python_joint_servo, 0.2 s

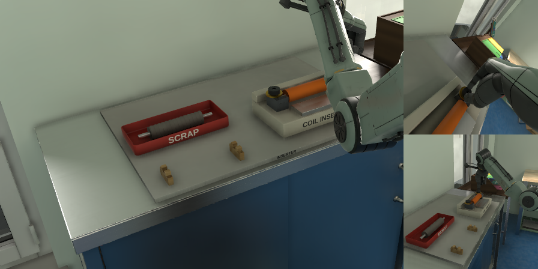R joints 11 40 86 -30 -102 43, 724 -217 115, 1 0 -100, 39 -92 0, 5, tips 18 39 148, 21 72 149, 8 53 83, -13 49 74. Torso joints 643. Camera -280 421 644, 82 -22 -52, -31 -95 -9
arm.servo_j([0.192, 0.700, 1.509, -0.531, -1.772, 0.756])
arm.gripper.move(0.005)
arm.move_thumb(0.018, 0.039, 0.148)
arm.move_index(0.021, 0.072, 0.149)
arm.move_middle(0.008, 0.053, 0.083)
arm.move_ring(-0.013, 0.049, 0.074)
torso.move(0.643)

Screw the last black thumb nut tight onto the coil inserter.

arm.servo_j([0.150, 0.781, 1.331, -0.672, -1.877, 1.073])
arm.gripper.move(0.000)
arm.move_thumb(0.020, 0.046, 0.146)
arm.move_index(0.021, 0.066, 0.148)
arm.move_middle(0.008, 0.053, 0.080)
arm.move_ring(-0.013, 0.050, 0.071)
